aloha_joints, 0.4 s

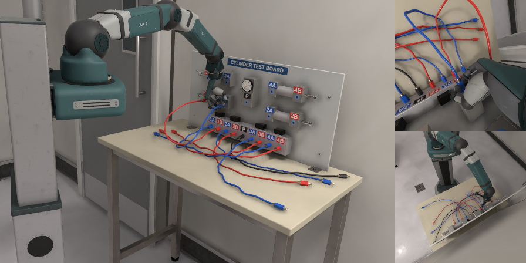R joints -31 71 49 47 -104, 681 327 1004, 56 -35 -75, -45 64 -63, 3, tips 21 34 106, 18 59 107, 6 45 62. Torso joints 824. Base. Camera -115 -1030 1396, 42 85 -31, 90 -43 5
[-0.536, 1.242, 0.858, 0.829, -1.808, 0.03, 0.021, 0.034, 0.106, 0.018, 0.059, 0.107, 0.006, 0.045, 0.062, 0.824, 0.000, 0.000, 0.000]

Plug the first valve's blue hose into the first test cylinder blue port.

[-0.547, 1.148, 1.061, 0.671, -1.731, 0.07, 0.021, 0.030, 0.105, 0.018, 0.061, 0.107, 0.006, 0.045, 0.062, 0.824, 0.000, 0.000, 0.000]
